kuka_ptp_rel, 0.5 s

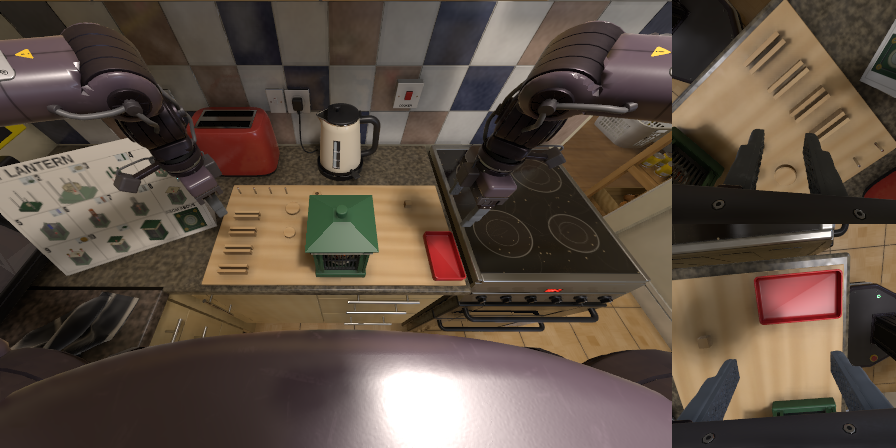R joints 141 53 -138 116 -74 23 54, 433 -282 226, 0 1 -100, -100 0 0, 80. L joints 137 54 -133 116 -75 21 -81, 433 271 224, 0 0 -100, 73 69 0, 34. Torso joints 842. Base. Head 0 57. Camera 125 -1 629, 54 0 -84, 0 -100 0

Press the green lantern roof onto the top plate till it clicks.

R: PTP_REL {A1 0.27, A2 1.60, A3 -1.38, A4 -1.10, A5 -0.67, A6 -0.76, A7 -3.44}
L: PTP_REL {A1 -0.04, A2 -0.05, A3 0.03, A4 0.03, A5 0.04, A6 -0.03, A7 0.09}
